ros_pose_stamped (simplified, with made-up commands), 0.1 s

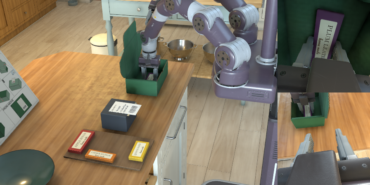R 521 -299 198, 11 82 -56, 98 1 20, 50. L 466 -52 17, 1 0 -100, -100 -4 -1, 44. Base. Camera -78 1601 983, 30 -81 -51, -95 -31 -5
right_pose: {position: {x: 0.5215, y: -0.2991, z: 0.1980}, orientation: {x: -0.588, y: -0.657, z: -0.390, w: 0.266}}
right_gripper: {position: 0.0502}
left_pose: {position: {x: 0.4662, y: -0.0517, z: 0.0166}, orientation: {x: -0.723, y: 0.691, z: -0.004, w: 0.006}}
left_gripper: {position: 0.0442}
base: {forward: 0.0000, left: 0.0000, turn_left: 0.000}

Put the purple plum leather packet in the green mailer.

right_pose: {position: {x: 0.5213, y: -0.2991, z: 0.1981}, orientation: {x: -0.588, y: -0.657, z: -0.389, w: 0.266}}
left_pose: {position: {x: 0.4662, y: -0.0507, z: 0.0167}, orientation: {x: -0.720, y: 0.694, z: -0.006, w: 0.003}}
left_gripper: {position: 0.0342}
